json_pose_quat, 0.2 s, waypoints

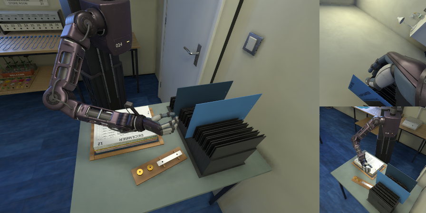R 555 -183 264, 49 84 24, 84 -53 12, 13, tips 12 27 104, 18 52 105, 3 52 105, -11 53 102, -23 54 92. Base. Camera 703 -518 660, -39 61 -70, 81 59 6
{"arm": {"position": [0.555, -0.183, 0.264], "rotation": [0.349, -0.514, -0.340, -0.706], "gripper": 0.013, "thumb": [0.012, 0.027, 0.104], "index": [0.018, 0.052, 0.105], "middle": [0.003, 0.052, 0.105], "ring": [-0.011, 0.053, 0.102], "little": [-0.023, 0.054, 0.092]}, "base": [0.000, 0.000, 0.000]}

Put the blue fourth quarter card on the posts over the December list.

{"arm": {"position": [0.570, -0.163, 0.258], "rotation": [0.339, -0.498, -0.365, -0.710], "thumb": [0.012, 0.026, 0.104], "little": [-0.024, 0.054, 0.092]}}
